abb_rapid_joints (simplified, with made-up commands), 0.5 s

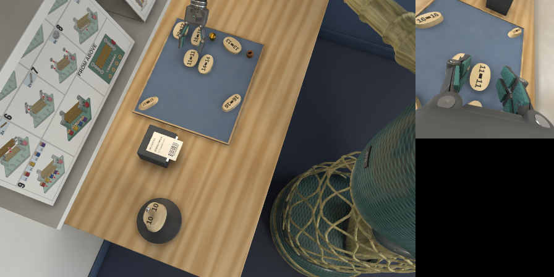R joints 62 52 108 68 122 73 -89, 841 -365 85, -2 71 -70, 100 3 1, 64. Torso joints 713. Base. Camera 527 401 1369, 10 -31 -95, -95 -30 0
MoveAbsJ [62.0,52.2,107.6,68.0,122.4,73.2,-89.2], v10, fine, tool0;
g_MoveTo 64.2;
Set_torso [713.1];
Set_base [0.0,0.0,0.0];

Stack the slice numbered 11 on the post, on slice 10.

MoveAbsJ [62.1,52.0,107.6,66.1,122.6,74.2,-90.6], v40, fine, tool0;
Set_torso [711.8];
Set_base [0.3,0.0,0.0];
